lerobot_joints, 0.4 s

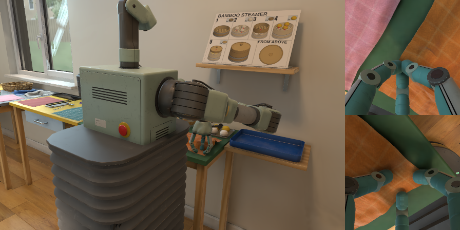R joints 71 30 -82 119 -146 118 31, 404 -95 15, 1 0 -100, -96 -29 -1, 30, tips 0 -23 146, 20 13 146, -20 11 146. L joints 94 25 -105 101 -121 99 16, 485 116 46, 0 10 -99, 87 -48 -5, 0, tips 0 5 147, 3 -4 148, -11 -6 147. Torso joints 289. Base. Camera -543 -534 484, 81 52 -28, 55 -84 3
{"right_j1.pos": 71.3, "right_j2.pos": 29.6, "right_j3.pos": -82.4, "right_j4.pos": 119.1, "right_j5.pos": -145.8, "right_j6.pos": 118.3, "right_j7.pos": 30.9, "right_grip.pos": 21, "right_thumb_x.pos": 0.0, "right_thumb_y.pos": -22.9, "right_thumb_z.pos": 146.1, "right_index_x.pos": 19.7, "right_index_y.pos": 12.8, "right_index_z.pos": 146.0, "right_middle_x.pos": -19.9, "right_middle_y.pos": 10.8, "right_middle_z.pos": 146.1, "left_j1.pos": 93.9, "left_j2.pos": 25.1, "left_j3.pos": -104.9, "left_j4.pos": 100.9, "left_j5.pos": -120.8, "left_j6.pos": 98.6, "left_j7.pos": 16.3, "left_grip.pos": 0, "left_thumb_x.pos": 0.0, "left_thumb_y.pos": 5.1, "left_thumb_z.pos": 147.3, "left_index_x.pos": 3.5, "left_index_y.pos": -3.5, "left_index_z.pos": 148.2, "left_middle_x.pos": -10.6, "left_middle_y.pos": -6.0, "left_middle_z.pos": 147.4, "t1.pos": 288.9, "forward.pos": 0.0, "left.pos": 0.0, "turn_left.pos": 0.0}

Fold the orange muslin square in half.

{"right_j1.pos": 71.1, "right_j2.pos": 29.6, "right_j3.pos": -82.6, "right_j4.pos": 119.3, "right_j5.pos": -145.9, "right_j6.pos": 118.3, "right_j7.pos": 31.1, "right_grip.pos": 9, "right_thumb_x.pos": 0.0, "right_thumb_y.pos": -15.9, "right_thumb_z.pos": 144.1, "right_index_x.pos": 11.8, "right_index_y.pos": 6.9, "right_index_z.pos": 143.1, "right_middle_x.pos": -10.8, "right_middle_y.pos": 6.7, "right_middle_z.pos": 143.1, "left_j1.pos": 93.9, "left_j2.pos": 25.1, "left_j3.pos": -104.9, "left_j4.pos": 100.8, "left_j5.pos": -120.8, "left_j6.pos": 98.6, "left_j7.pos": 16.3, "left_grip.pos": 34, "left_thumb_x.pos": 0.0, "left_thumb_y.pos": -25.9, "left_thumb_z.pos": 123.2, "left_index_x.pos": -34.3, "left_index_y.pos": 20.2, "left_index_z.pos": 108.5, "left_middle_x.pos": 26.8, "left_middle_y.pos": 15.4, "left_middle_z.pos": 112.8, "t1.pos": 288.8, "forward.pos": 0.0, "left.pos": -0.1, "turn_left.pos": 0.0}
